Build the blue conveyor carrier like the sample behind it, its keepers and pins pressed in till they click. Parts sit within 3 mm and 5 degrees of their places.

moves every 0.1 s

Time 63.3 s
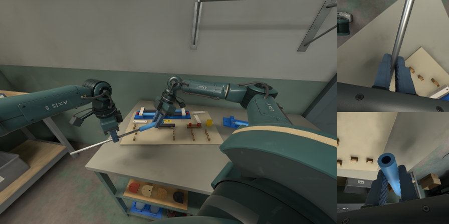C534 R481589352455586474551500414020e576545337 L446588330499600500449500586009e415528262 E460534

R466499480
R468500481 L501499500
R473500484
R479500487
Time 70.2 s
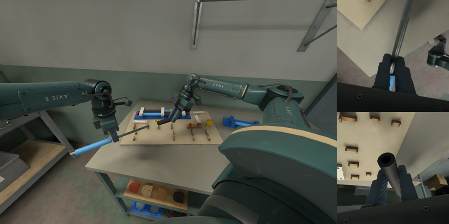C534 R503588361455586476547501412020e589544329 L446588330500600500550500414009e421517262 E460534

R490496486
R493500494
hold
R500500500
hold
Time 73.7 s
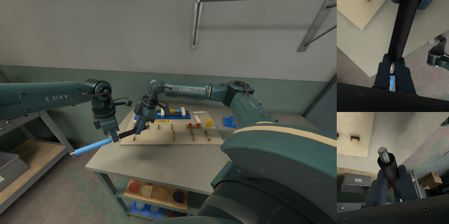C534 R464589342456586474551500414020e562545343 L446588330500600500550500414009e421517262 E460534

hold
R500500500
hold
R499500499
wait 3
R500500500500500500510
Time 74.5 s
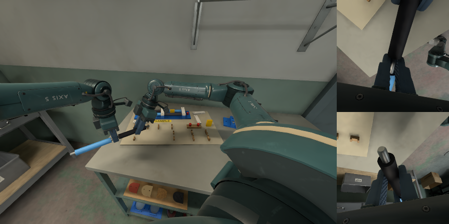C534 R464589342456586474551500414020e562545343 L446588330500600500550500414009e421517262 E460534

R500500500500500500507
hold
hold
R498500499
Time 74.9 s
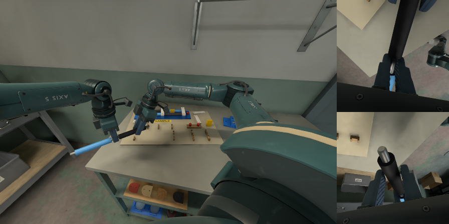C534 R464589342456586474551500414027e562545343 L446588330500600500550500414009e421517262 E460534

R495500497
R490499493
R484499490
R482499489
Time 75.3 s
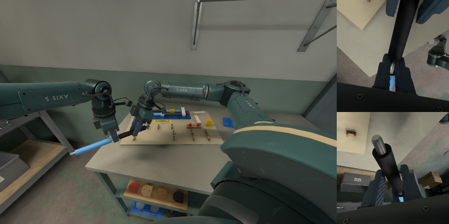C534 R460588339456586474551500414027e559545344 L446588330500600500550500414009e421517262 E460534

R485500492
R492500495
R497500498
hold
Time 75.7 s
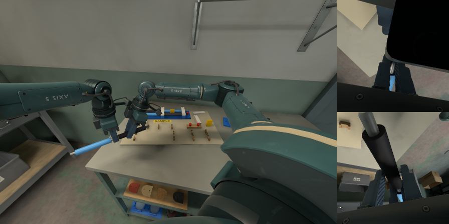C534 R456588337456586474551500414027e555545345 L446588330500600500550500414009e421517262 E460534

R500499500500500500473
hold
R500500500
hold
hold
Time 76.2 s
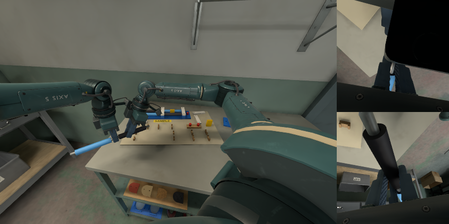C534 R455588337456586474551500414020e555545345 L446588330500600500550500414009e421517262 E460534

hold
L500500500500499500521
hold
L500500500500500500500
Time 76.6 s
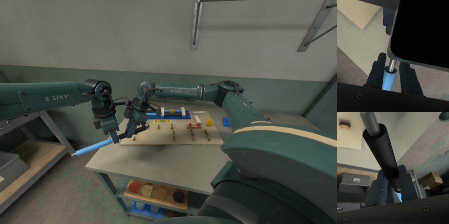C534 R456589337457586474551500414020e555545345 L446588330500600500551500414028e421517262 E460534

hold
hold
hold
L500495499
L499485499
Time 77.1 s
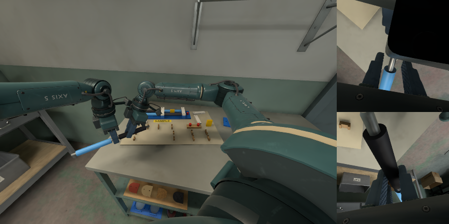C534 R456589337457586474551500414020e555545345 L446587330500600500551500414030e421517261 E460534

R503499501500499500500 L497478498
R508499503500497500500 L495477497
R518500507500493501500 L490483492
R530502511499487500500 L481493486
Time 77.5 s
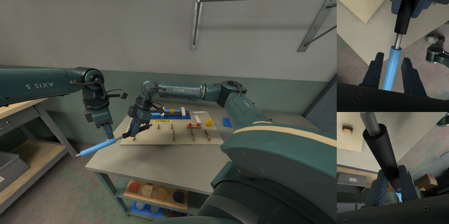C534 R461589339459586471557500418020e557546344 L443579328500600500551500414030e419512259 E460534

R540504514499483500500 L471500477
R545504515499481500500e524499493 L461503469
R548503516499481500500e522496493 L456503464
R548503516499480499500e519499493 L455503463
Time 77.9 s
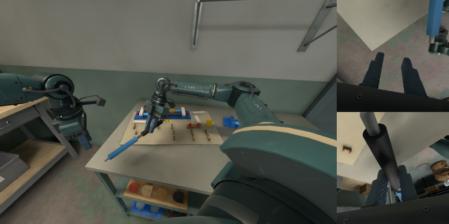C534 R480590345469586460577498436020e567545341 L427580315499600500551500414030e406508248 E460534

R548504517499480499500e515502494 L460504468
R548504517499480500500e515499494 L470503476
R549504518500480500500e513500494 L482501485
R549504518500480499500e511500495 L493500493
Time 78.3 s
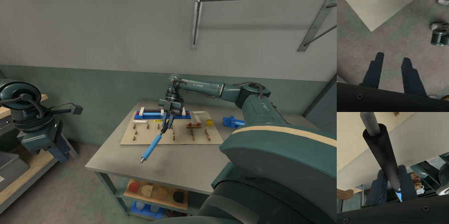C534 R500592352482586452592497461020e573546339 L416581307499600500551500414030e396507236 E460534

R549504518499480499500e508500496
R548504518499480500500e508500496
R546504517500480502500e510498495
R543504516500482505500
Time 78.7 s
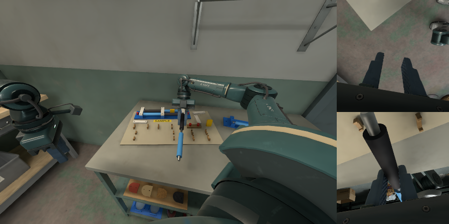C534 R519594359495586449599498488020e577545337 L416581306499600500551500414030e396507236 E460534

R539502516500483508500
R537502515500484511500
R537503515500484511500
R539503515499483509500
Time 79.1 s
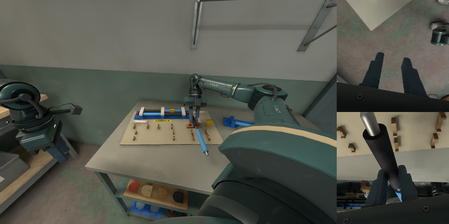C534 R535595365495585448599513511020e582545334 L416581306499600500551500414030e396507236 E460534

R540503516499483504500
R540503516500483499500
R539503515502484494500
R537503515504484490500e498493503
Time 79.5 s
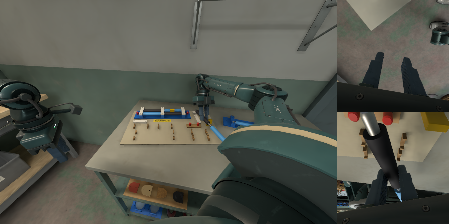C534 R552596372509586449593510534020e582545333 L416581306499600500551500414030e396507236 E460534

R536503515505485487500e498491503
R536502515506486486500e500494500
R536502515506486487500e503498498
R537502516506485489500
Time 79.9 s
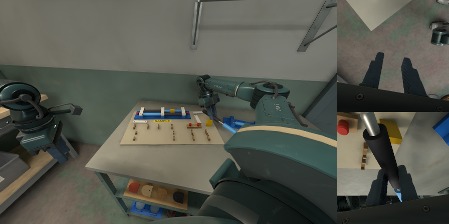C534 R567598378534585461584490553020e583543333 L416581306499600500551500414030e396507236 E460534

R537502517504485493500
R538503517501484497500
R540503517498483501500
R541503518496482502500
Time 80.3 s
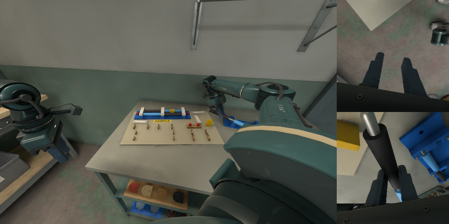C534 R583599385544585471569488571020e585543331 L416581306499600500551500414030e396507236 E460534

R543503519497482502500
R545505520499481501500
R544507520500480500500
R541509519500481499500
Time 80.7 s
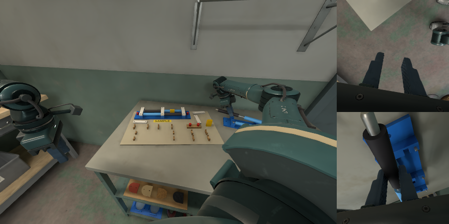C534 R601602393549585483547490588020e588544330 L416581306499600500551500414030e396507236 E460534

R533509516500485499500
R523507511501490499500
R512504506501494499500
hold
